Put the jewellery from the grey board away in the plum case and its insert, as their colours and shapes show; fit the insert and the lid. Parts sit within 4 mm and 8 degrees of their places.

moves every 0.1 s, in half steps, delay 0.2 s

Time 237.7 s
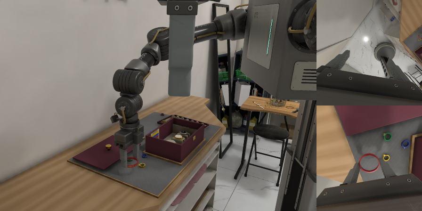C518 R480621457499600500551500586057e504522504 L508517326500600500504500600110e571435321

R599460601e508472617
R600484603e517488611
R596512600
R586534589
R567556569
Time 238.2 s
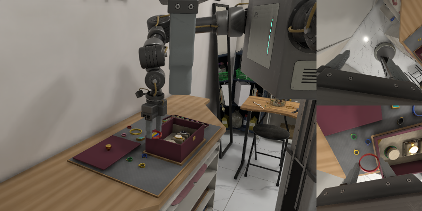C518 R502606480499600500551501586057e504512535 L508517326500600500504500600110e571435321

R543566546
R521556522
R507534508
R502514499500498500500
R500504500
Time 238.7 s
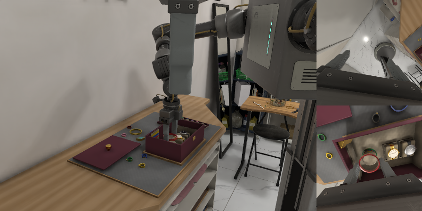C518 R516619496500600500551500586057e510523549 L508517326500600500504500600110e571435321

hold
hold
hold
hold
hold
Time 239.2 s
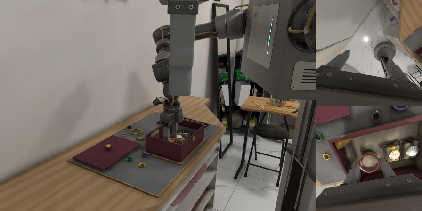C518 R516620496500600500550500586057e510524550 L508517326500600500504500600110e571435321

R500516500
R500532500
R501540502
R498532501
R500524500
R500514500
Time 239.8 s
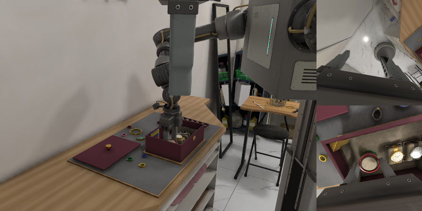C518 R516626496500600500550500586057e512529549 L508517326500600500504500600110e571435321

R500510500
R500510500
R500508500
R501504502
R501502502
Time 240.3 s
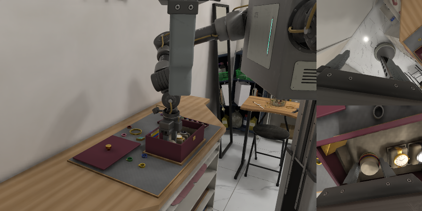C518 R516630496500600500551500586057e512531549 L508517326500600500504500600110e571435321

hold
hold
R500500500500500500511
hold
hold
hold
